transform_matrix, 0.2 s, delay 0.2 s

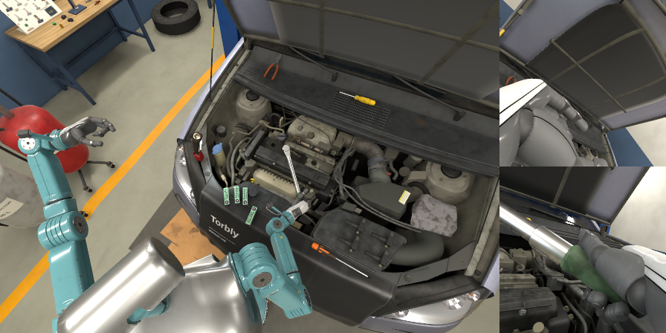R 265 -559 917, 47 -50 -73, -20 -86 46, 0, tips 66 98 74, 21 37 73, 5 33 62. L 531 38 1460, -73 -68 -1, -68 73 0, 25, tips 15 -19 124, 15 -74 125, 6 -43 74. Base. Camera -33 -241 2006, 46 -13 -88, -38 -92 -7
right matrix: 0.860 -0.198 0.471 0.265 0.074 -0.863 -0.499 -0.559 0.505 0.464 -0.727 0.917; gripper: 0.000; thumb: 0.066 0.098 0.074; index: 0.021 0.037 0.073; middle: 0.005 0.033 0.062
left matrix: -0.007 -0.680 -0.733 0.531 -0.003 0.733 -0.680 0.038 1.000 -0.002 -0.007 1.460; gripper: 0.025; thumb: 0.015 -0.019 0.124; index: 0.015 -0.074 0.125; middle: 0.006 -0.043 0.074
base: 0.000 0.000 0.000

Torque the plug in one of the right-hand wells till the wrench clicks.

right matrix: 0.885 -0.202 0.419 0.268 0.050 -0.855 -0.517 -0.554 0.462 0.479 -0.747 0.911; thumb: 0.064 0.096 0.080; index: 0.022 0.037 0.066; middle: 0.005 0.039 0.055
left matrix: -0.006 -0.682 -0.732 0.532 -0.002 0.732 -0.682 0.039 1.000 -0.003 -0.006 1.459; middle: 0.006 -0.044 0.073
